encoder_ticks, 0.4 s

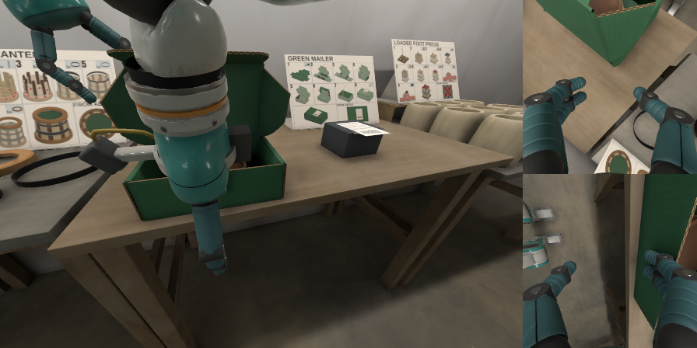R joints 102 35 -89 123 65 -84 114, 369 -8 822, 25 -1 -97, 97 -2 25, 94, tips 0 -57 146, 12 54 147, -12 54 147. L joints 102 55 -69 70 109 -82 -22, 606 148 971, 0 -34 -94, -52 80 -30, 67, tips 0 42 146, 12 -41 147, -12 -42 147. Torso joints 435. Base. Head -15 31. Camera 190 -23 994, 83 -22 -52, -26 -97 0
3204,2451,1040,3445,2792,1098,3342,94,0,-57,146,12,54,147,-12,54,147,3211,2678,1258,2846,3284,1117,1800,67,0,42,146,12,-41,147,-12,-42,147,435,0,0,2048,1876,2401

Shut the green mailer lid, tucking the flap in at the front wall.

3212,2470,1050,3393,2813,1119,3276,104,0,-60,145,12,61,147,-12,60,146,3212,2679,1259,2847,3284,1116,1801,67,0,43,146,12,-41,147,-12,-41,147,434,0,0,2048,1878,2401
